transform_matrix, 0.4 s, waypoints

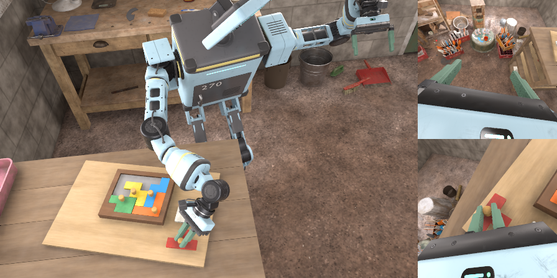R 718 -361 74, 25 -69 -68, -94 -33 -1, 18. L 387 496 370, 75 -23 -62, -39 -91 -13, 110. Base. Camera 1222 -361 1078, -66 16 -74, 31 95 -6
right matrix: 0.219 -0.943 0.251 0.718 -0.642 -0.333 -0.691 -0.361 0.735 -0.009 -0.678 0.074; gripper: 0.018
left matrix: 0.539 -0.387 0.749 0.387 -0.338 -0.913 -0.228 0.496 0.772 -0.130 -0.622 0.370; gripper: 0.110
base: 0.000 0.000 0.000

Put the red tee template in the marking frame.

right matrix: 0.382 -0.824 0.419 0.696 -0.564 -0.567 -0.600 -0.367 0.732 -0.007 -0.681 0.110; gripper: 0.000
left matrix: 0.539 -0.387 0.749 0.386 -0.339 -0.913 -0.228 0.496 0.772 -0.131 -0.623 0.370
